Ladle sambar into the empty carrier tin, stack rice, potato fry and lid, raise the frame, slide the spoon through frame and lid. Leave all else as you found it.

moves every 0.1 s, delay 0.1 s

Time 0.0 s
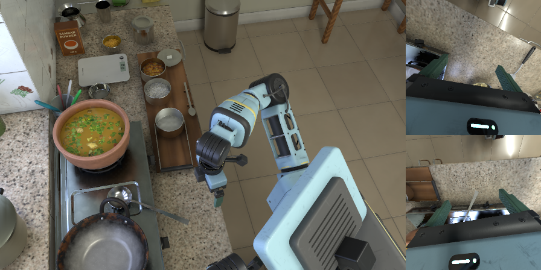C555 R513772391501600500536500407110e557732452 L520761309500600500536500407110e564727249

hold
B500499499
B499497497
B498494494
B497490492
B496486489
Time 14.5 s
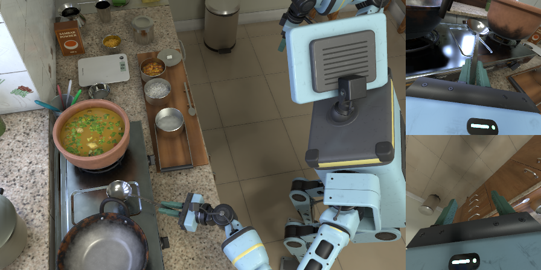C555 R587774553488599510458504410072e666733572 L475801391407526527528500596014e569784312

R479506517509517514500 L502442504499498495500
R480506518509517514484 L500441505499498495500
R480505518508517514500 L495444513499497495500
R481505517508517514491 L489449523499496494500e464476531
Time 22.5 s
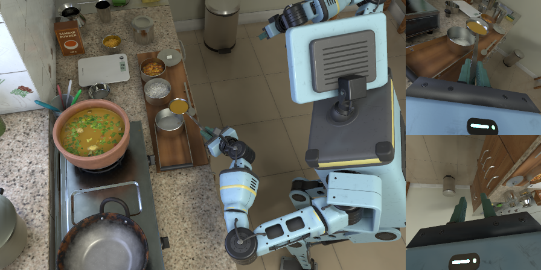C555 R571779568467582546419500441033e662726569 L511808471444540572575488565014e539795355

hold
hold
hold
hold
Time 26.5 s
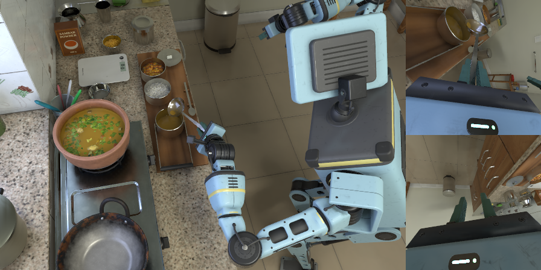C555 R572779568467582546419500441033e662726569 L509802470467547582556440557014e539789350

L503509501488500528500
L498503499488499527500
L493495496489497524500
L485477490492495515500
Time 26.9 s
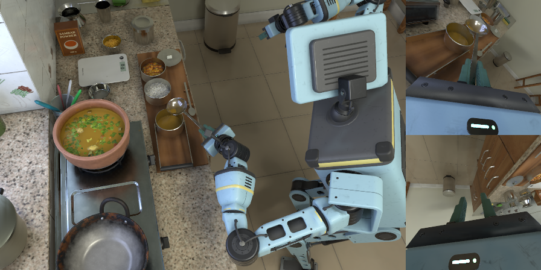C555 R571779568467582546419500441033e662726569 L509805470449543574571473565014e538791353

L478460485496492506500
L473450483499490502500
L472450483500490501500
L471452483500490500500
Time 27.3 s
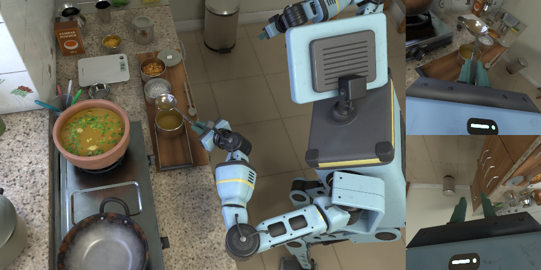C555 R571779568467582546419500441033e662726569 L501790465436540565567488574014e537782353

L470455482500489500500
L467462481500488501500
L464469479501488501500
L461480478501487501500
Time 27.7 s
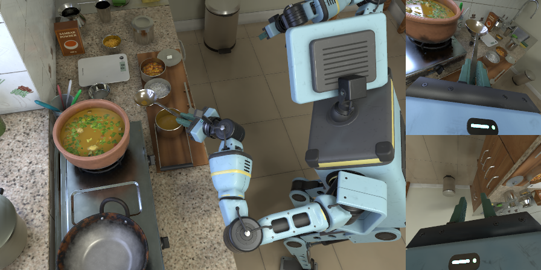C555 R572779568467582546419500441033e662726569 L487771458426541554554488583014e536771355

L459488478500487501500
L458494479500486501500
L458497479500486501500e497494511
L457498479500487501500
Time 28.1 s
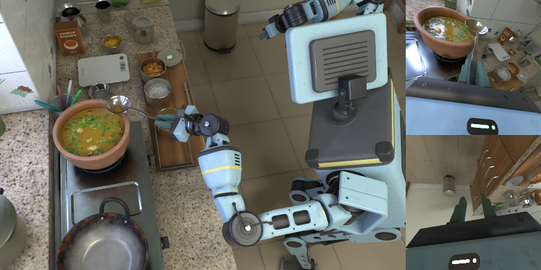C555 R571779568467582546419500441033e662726569 L470765449417540538537488592014e535768358

L459497481500488501500
L465499484500489501500
L474499488500491501500
L486499493
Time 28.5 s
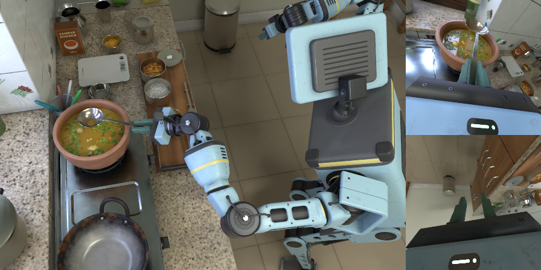C555 R571779568467582546419500441033e662726569 L452765442411540523519488597014e534766364

L495499497
hold
hold
hold
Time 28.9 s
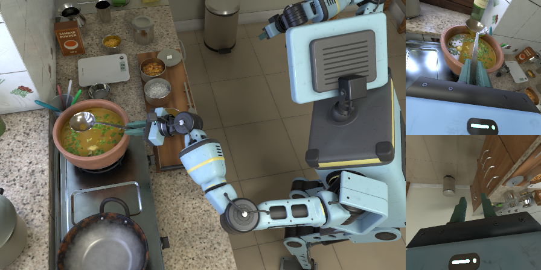C555 R571779568467582546419500441033e662726569 L448764440410540519516488598014e534766366

L501498501500500495500
L502494500499499489500
L502490501498499484500
L500489501498500481500
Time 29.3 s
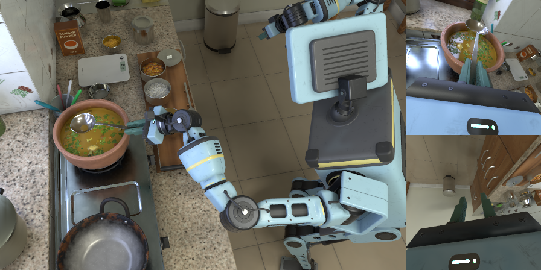C555 R571779568467582546419500441033e662726569 L448763440414547518514488598014e534763368

L499490501498500480500
L498494501498500482500
L499505501498500488500
L499517500499500493500
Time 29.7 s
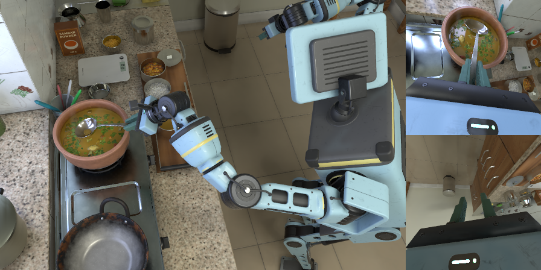C555 R571779568467582546419500441033e662726569 L448760440431571516511488599014e535754382

L499521499
L499519499
L500516500
L500515500
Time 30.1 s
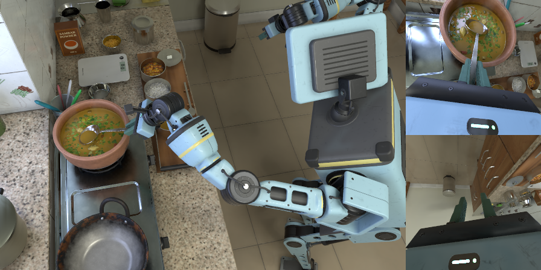C555 R571779568467582546419500441033e662726569 L448767440436575515510489599014e534757383

L500510500
hold
L502499500500500505500
L505499499501500511500
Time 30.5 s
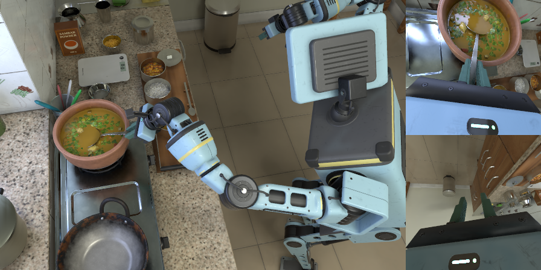C555 R571779568467582546419500441033e662726569 L448772440436575515510489599014e533759381

L507500498502500517500e501511465
L507500499502500520500
L506500500502500520500
L503498501502501517500
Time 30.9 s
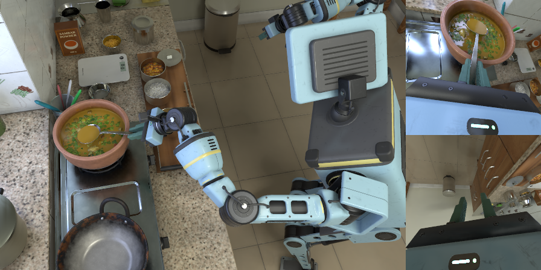C555 R571779568466582546419500441033e662726569 L450771440420558517512489599014e533764369

L502492500502501512500
L503487500501501507500
L506484502500501505500
L511486505500503503500
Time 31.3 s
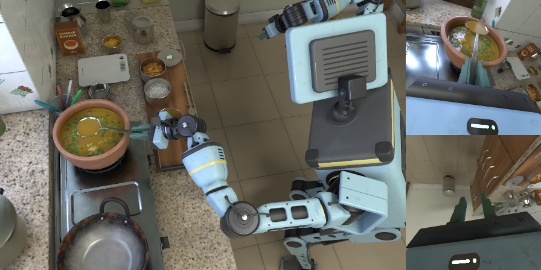C555 R571779568466582546419500441033e662726569 L452769440411542519515488598014e534767363

L519492510500506502500
L526498513500508501500
L532501517500511500500
L536501519500512500500
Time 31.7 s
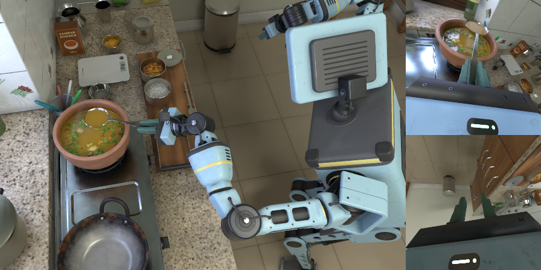C555 R571779568467582546419500441033e662726569 L460765443412539526523489597014e535766361

L537502520500513500500
L536503521500513500500
L535507521500513500500
L534511521500512500500
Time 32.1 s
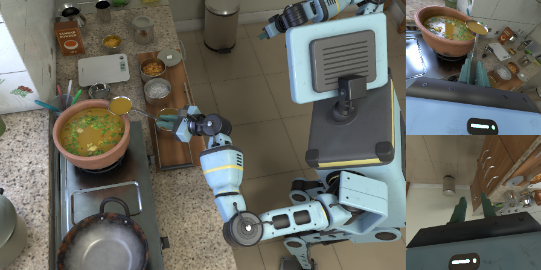C555 R571779568467582546419500441033e662726569 L476766451419540542541489590014e536768356

L532518519500511500500
L529524517501510500500
L526529516501510500500
L523533514500509500500e501515497
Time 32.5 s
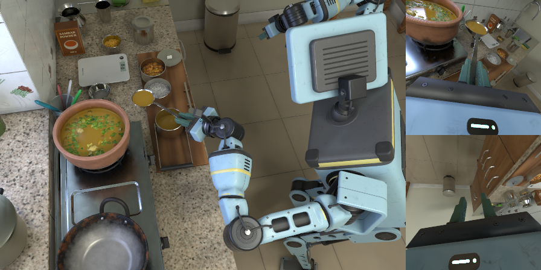C555 R571779568467582546419500441033e662726569 L491775460428540556557488581014e536774354

L521536513500508500500
L521538513500507501500
L521539513500507501500
L520538513500507500500
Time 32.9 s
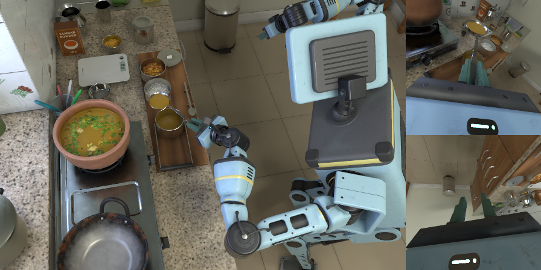C555 R571779568466582546419500441033e662727569 L499789464434540563565489575014e537780354

L518535512500507500500
L516531511501506500500
L514525509501505500500
L511519506500504500500
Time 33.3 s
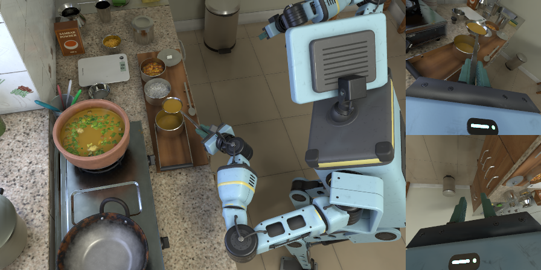C555 R571779568466582546419500441033e662726569 L507804469441540570572489568014e537789354

L505510503
hold
L500500500
hold
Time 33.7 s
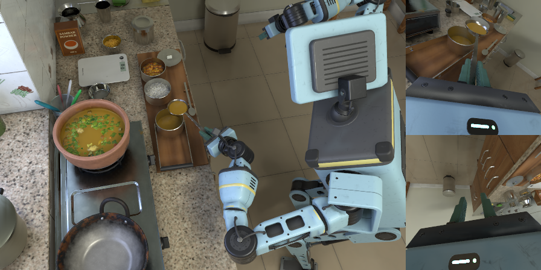C555 R571779568467582546419500441033e662726569 L510810471443541572575488566014e538792355

L500500500501500501500
hold
hold
hold
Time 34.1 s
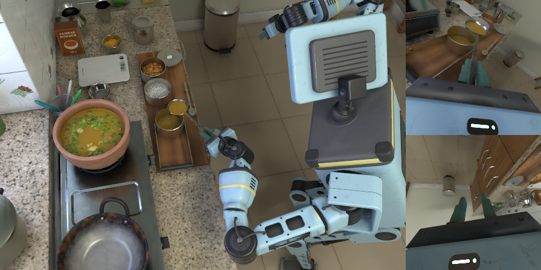C555 R571779568467582546419500441033e662726569 L510810471443540572575488566014e538793355

hold
L500499500
hold
hold
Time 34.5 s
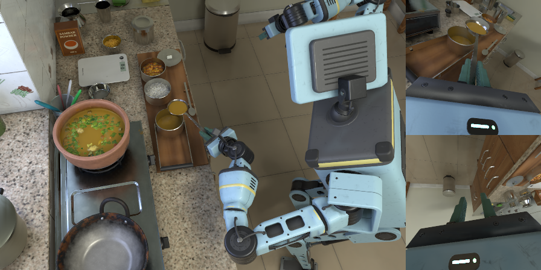C555 R571779568467582546419500441033e662726569 L510810471443540572575489566014e538793355

hold
hold
hold
hold
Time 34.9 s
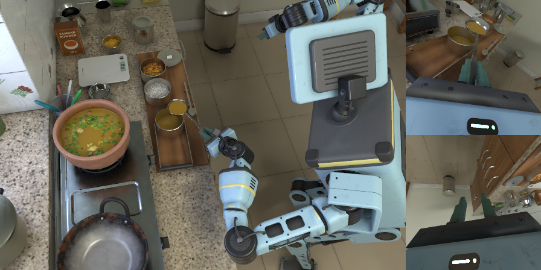C555 R571779568467582546419500441033e662726569 L510810471443540572575488566014e538793355

hold
hold
hold
L500499500503500496500
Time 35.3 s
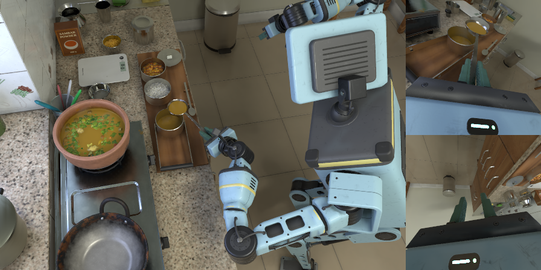C555 R571779568467582546419500441033e662726569 L510810471443540572575488566014e538793355

L500499500506500492500
L499498500508500488500
L499496500509500486500
L499494499509500485500
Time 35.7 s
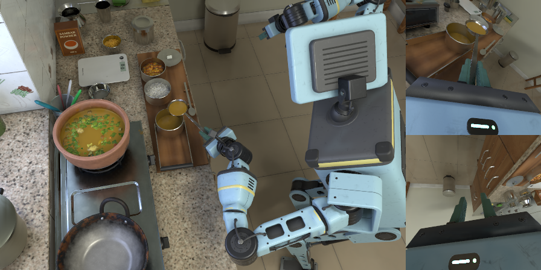C555 R571779568467582546419500441033e662726569 L510809471448542574573476564014e538793353

L498493499509500484500
L497491499508500484500
L497490499508499484500
L497489498509499484500
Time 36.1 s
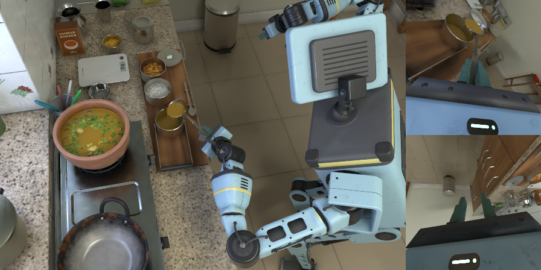C555 R571779568467582546419500441033e662726569 L509807471459545579564452560014e539791351

L495490498509500483500
L493490497508500482500
L492489497508500482500
L492489496509500481500
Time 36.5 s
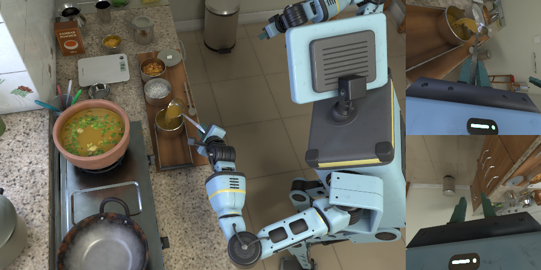C555 R571779568467582546419500441033e662726569 L507802470471545584547430554014e539788349

L491489496510499481500
L490490495510499480500
L489491495510500480500
L488492495509500480500
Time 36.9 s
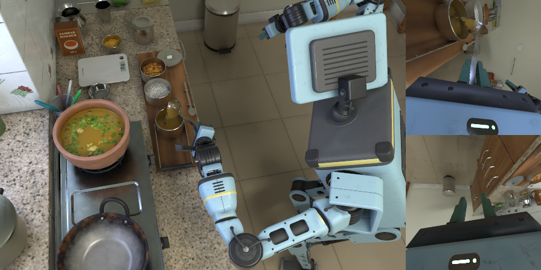C555 R571779568467582546419500441033e662726569 L503797468486540590520412543014e540789348

L488493495509500481500
L490494495508500484500
L492496496506500488500
L495497499503499494500
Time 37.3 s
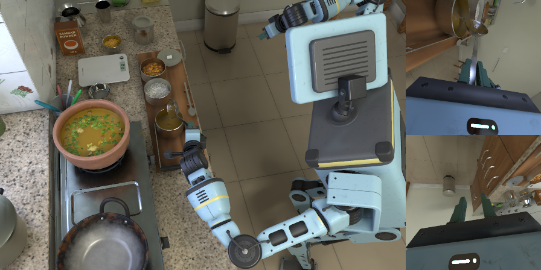C555 R571779568467582546419500441033e662726569 L498795466495533594498406533014e540793350

hold
L500499500500500500500
L501500500500500501500
L504501501498500505500
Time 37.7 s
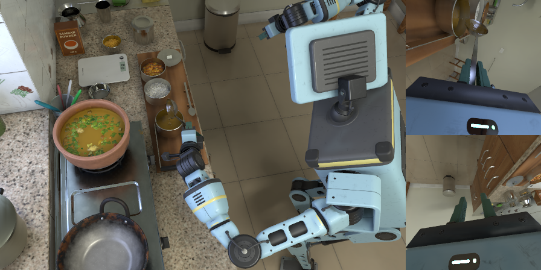C555 R572779568466582546419500441033e662726569 L497794466496532595493405532014e540794351

L507503503495500511500
L511505505493501517500e499487496
L514507506491501522500
L515509506488500526500
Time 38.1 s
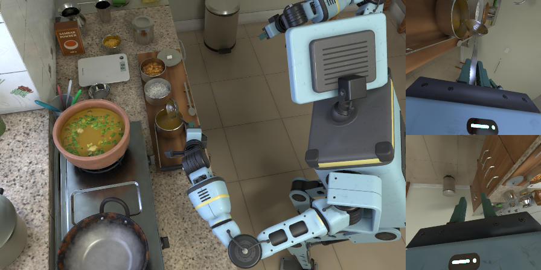C555 R571779568467582546419500441033e662726569 L501796467490538592511408539014e540789349

L515510506487500528500
L514511506487501530500
L511513505487501530500
L508513504486500530500
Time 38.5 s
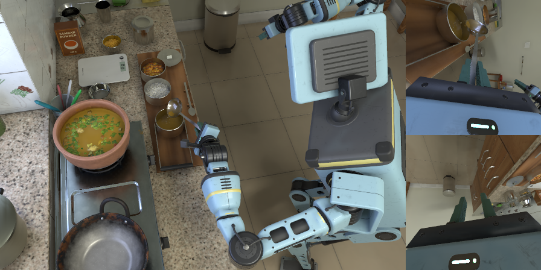C555 R572779568467582546419500441033e662726569 L506800469474545586542426552014e539785348

L506512503486500530500
L503509501487500530500
L499504499488499529500
L491489494489497524500
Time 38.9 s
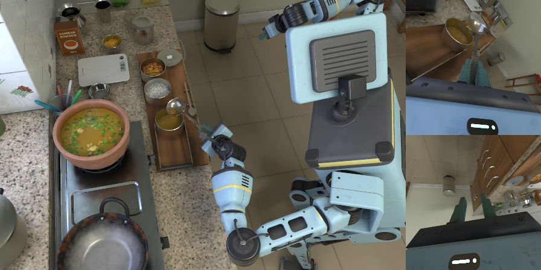C555 R571779568467582546419500441033e662726569 L509805471454544577568462563014e538788352

L483473489492494517500
L477458485496492508500
L473450482499490502500
L471445480500489501500
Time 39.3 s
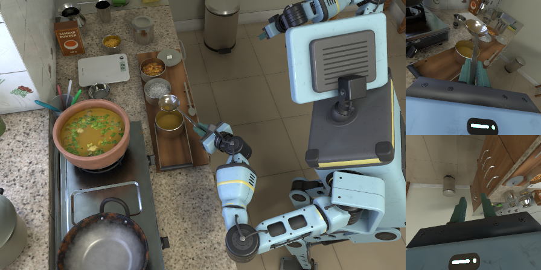C555 R571779568467582546419500441033e662726569 L503795467437538568569488571014e537783353

L472447478500489501500
L474453471500490500500
L477460462500490500500
L483471451500491501500
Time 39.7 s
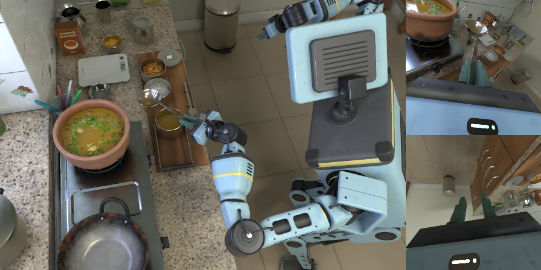C555 R571779568467582546419500441033e662726569 L491773457427539557557488581014e537770351

L489482444501491501500e519491464
L493490440501492501500e524497460
L495494438500493500500
L495496438500493500500
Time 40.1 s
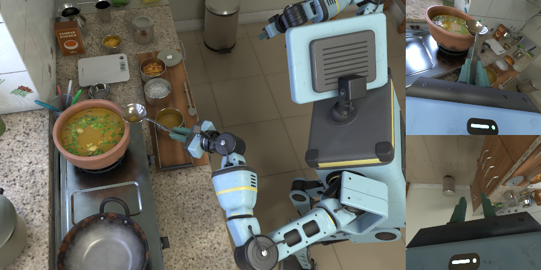C555 R571779568466582546419500441033e662726569 L484764434420538547546488588014e545766337

L495496438500493500500
L495497438500493501500
L494502440500493501500
L493518449501494503500
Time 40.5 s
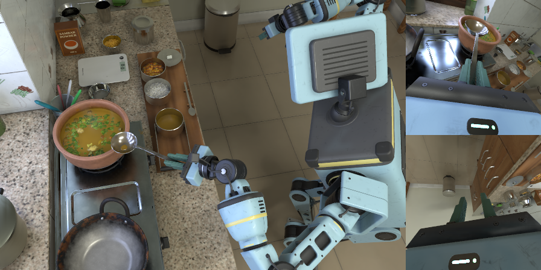C555 R571779568466582546419500441033e662726569 L481763408416538539537488592014e558768320

L493536460501495504500
L493552477501497505500
L493559491501499505500
L494563499501500506500e506516497
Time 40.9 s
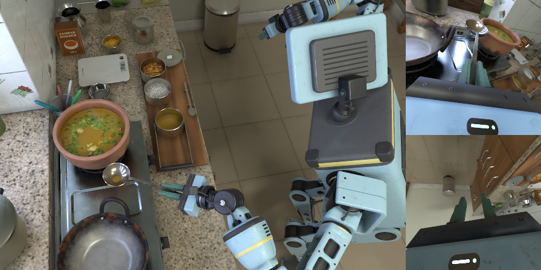C555 R572779568466582546419500441033e662726569 L478776390411533533531488594014e570775311

L495562501502500506500e501517501
L496554501502500505500e498518503
L496543501501500504500e496515504
L498523501e497509503
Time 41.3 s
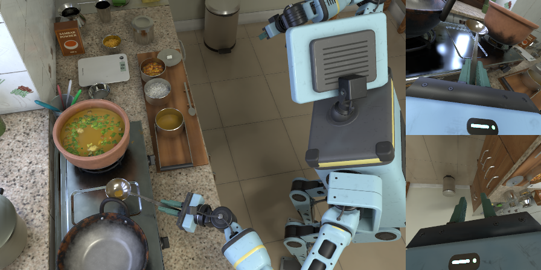C555 R571779568467582546419500441033e662726569 L475805390409524534532488594014e570783311

hold
hold
L500499500
hold
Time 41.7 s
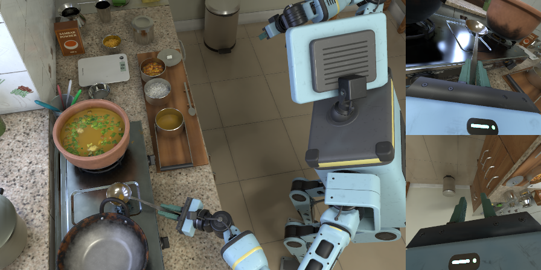C555 R572779568467582546419500441033e662726569 L475808391409523534532488594014e570784311

hold
L502507499500501500500
L504513498501501499500
L504514497
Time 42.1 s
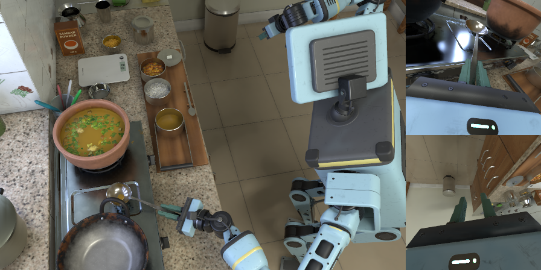C555 R571779568467582546419500441033e662726569 L475809391409523534533489594014e570785311

L502511499
L500507500500500500500
hold
hold
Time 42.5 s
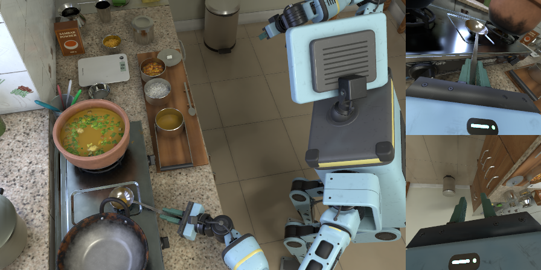C555 R571779568467582546419500441033e662726569 L476814390409524535533487594014e571786311

hold
hold
hold
hold
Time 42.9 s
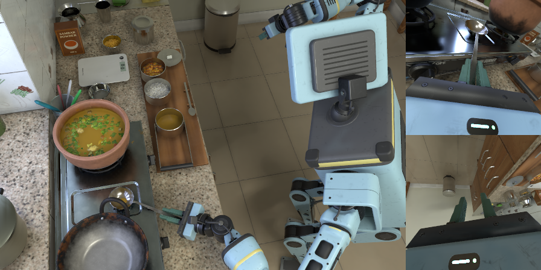C555 R571779568467582546419500441033e662726569 L476814390409524535533487594014e571786311

hold
hold
L500500500500500500519
hold
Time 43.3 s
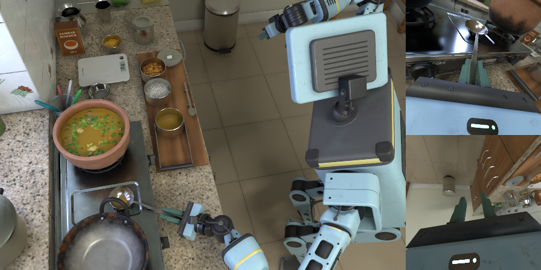C555 R571779568467582546419500441033e662726569 L476814390409524535533487594014e571786311

hold
L500500500
L500499500
L504491499
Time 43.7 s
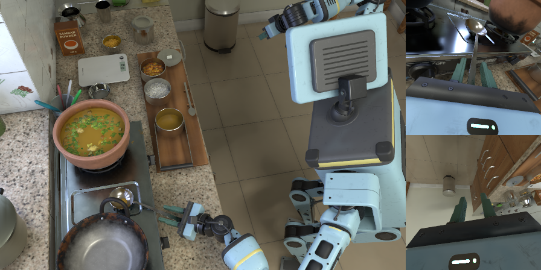C555 R571779568467582546419500441033e662726569 L476814390409524535533487594033e571786311

L510480497
L514472496
L515469496502500499507
L514473497506498496500
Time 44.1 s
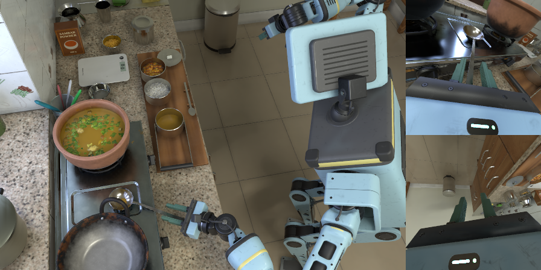C555 R572779568467582546419500441033e662726569 L480806389410524535533487594034e576781307

L514479497511495493504
L514485498517493489500
L514488498522490487500
L515488498527487484500
